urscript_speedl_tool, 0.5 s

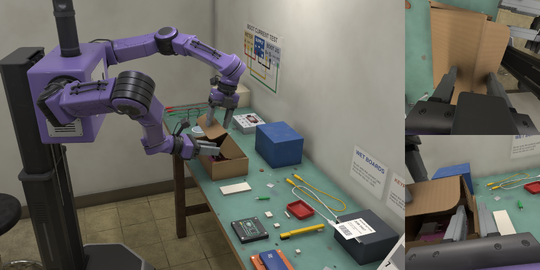R 31 652 1197, 91 29 30, 31 -1 -95, 25. L 45 611 1311, -24 97 -8, -92 -26 -28, 57. Base. Camera 779, -1 45 89, 100 1 0

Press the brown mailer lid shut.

speedl(in_tool([0.036, 0.158, -0.022, 0.00, 0.00, 0.00]), a=5) # right
rq_move(153) # right
speedl(in_tool([0.000, 0.005, 0.016, 0.29, 0.00, -0.01]), a=5) # left
rq_move(113) # left
set_base([0.000, 0.000, 0.000])
